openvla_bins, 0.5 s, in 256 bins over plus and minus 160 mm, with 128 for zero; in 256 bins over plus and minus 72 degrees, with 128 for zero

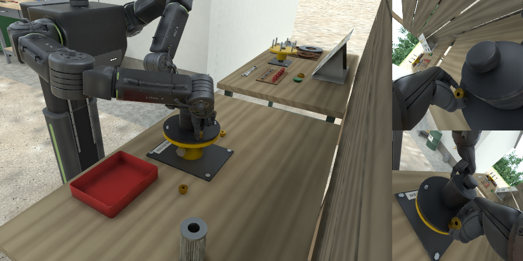R 7 9 836, -4 86 51, 19 -50 85, 12, tips 12 24 104, 14 58 105, 6 38 53, -8 36 47, -18 35 42. L -33 -73 969, -3 85 52, -85 25 -46, 12, tips 16 -23 104, 13 -56 105, 6 -38 53, -8 -36 47, -18 -35 43. Base. Camera 572, 4 -86 -51

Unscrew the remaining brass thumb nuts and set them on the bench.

127 128 128 124 205 174 49 128 124 128 128 132 129 128 128 128 128 128 128 128 128 128 127 128 128 124 205 175 55 128 134 129 127 121 129 128 128 128 128 128 128 128 128 128 128 128 128
